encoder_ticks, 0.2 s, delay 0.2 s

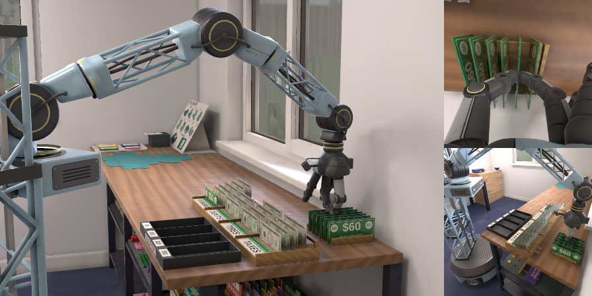R joints 37 63 13 65 -14 53 -77, 798 -434 77, 0 0 -100, 59 81 0, 0, tips 0 -12 175, 30 119 162, 0 9 177, -30 118 163. Torso joints 517. Base. Camera -819 -1223 539, 79 59 -15, 60 -80 0
2469,2767,2192,2784,1890,2656,1176,0,0,-12,175,30,119,162,0,9,177,-30,118,163,517,0,0,2048

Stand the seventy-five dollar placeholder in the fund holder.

2470,2750,2194,2787,1892,2671,1175,0,0,0,170,30,107,170,0,-9,168,-30,106,172,518,0,0,2048
